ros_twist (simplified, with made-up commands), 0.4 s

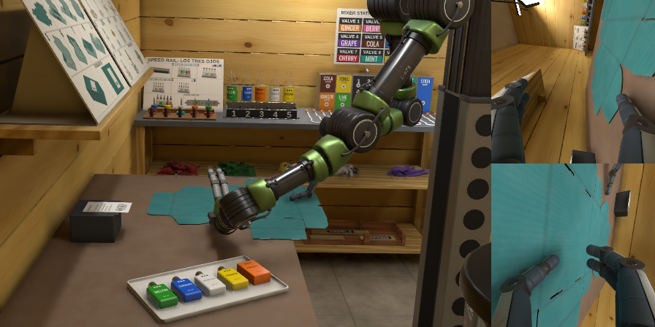R 399 -31 840, 78 28 -56, 53 19 83, 40, tips 0 -29 145, 12 28 147, -12 28 147. L 630 199 888, 26 -96 9, 2 -8 -100, 126, tips 0 75 145, 12 -74 147, -12 -74 147. Base. Camera 629 1788 1422, -5 -96 -27, -100 4 3

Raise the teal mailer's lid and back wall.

right_twist: {linear: {x: -0.001, y: 0.000, z: -0.013}, angular: {x: 0.00, y: 0.00, z: 0.00}}
right_gripper: {position: 0.040}
right_thumb: {thumb_x: 0.000, thumb_y: 0.000, thumb_z: 0.000}
right_index: {index_x: 0.000, index_y: 0.000, index_z: 0.000}
right_middle: {middle_x: 0.000, middle_y: 0.000, middle_z: 0.000}
left_twist: {linear: {x: 0.003, y: -0.093, z: -0.006}, angular: {x: 0.00, y: 0.00, z: 0.05}}
left_gripper: {position: 0.126}
left_thumb: {thumb_x: 0.000, thumb_y: 0.000, thumb_z: 0.000}
left_index: {index_x: 0.000, index_y: 0.000, index_z: 0.000}
left_middle: {middle_x: 0.000, middle_y: 0.000, middle_z: 0.000}
cmd_vel: {linear: {x: 0.000, y: 0.000}, angular: {z: 0.000}}
